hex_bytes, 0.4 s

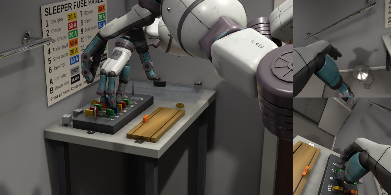R -108 502 1498, -6 100 -4, -56 -7 -82, 21, tips 21 37 153, 34 78 155, 10 78 154. L -63 307 1113, 0 100 0, 100 0 1, 119, tips 21 13 152, 30 -130 154, 6 -130 154. Base. Camera 1408, 0 31 95, 100 1 0

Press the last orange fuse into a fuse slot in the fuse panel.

8F57557AC8587BABB9D228008008008008008007F380480A800800800800800800000800800800800800800800800800800800800
